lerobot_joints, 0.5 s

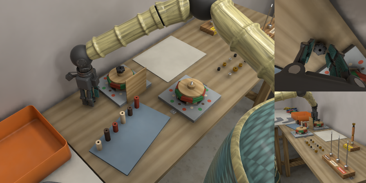R joints 105 6 59 80 -68 -65 -154, 795 138 29, 0 0 -100, 63 -78 0, 47. Torso joints 589. Camera 12 374 865, 60 -36 -71, -54 -84 -2
{"j1.pos": 105.0, "j2.pos": 6.1, "j3.pos": 58.7, "j4.pos": 80.2, "j5.pos": -68.4, "j6.pos": -64.8, "j7.pos": -153.8, "grip.pos": 42, "t1.pos": 588.6}

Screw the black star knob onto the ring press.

{"j1.pos": 104.9, "j2.pos": 5.9, "j3.pos": 58.6, "j4.pos": 80.2, "j5.pos": -68.5, "j6.pos": -64.6, "j7.pos": -153.8, "grip.pos": 24, "t1.pos": 588.6}
